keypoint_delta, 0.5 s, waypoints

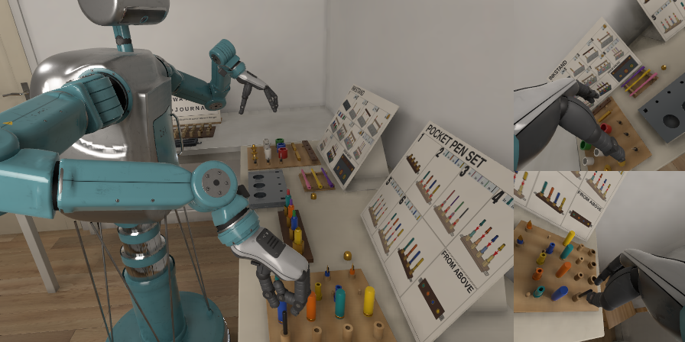R 17 403 394, 0 100 0, 89 0 -46, 9, tips 15 30 124, 15 64 126, 6 43 74. L -14 267 1148, 0 100 0, -100 0 -3, 96, tips 15 12 123, 21 -106 124, 4 -106 125. Base. Camera 492, -3 40 92, 100 7 0

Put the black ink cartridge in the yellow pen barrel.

R500519500507500495492500503t500507500i501489500m500500500 L500500500 B500500500
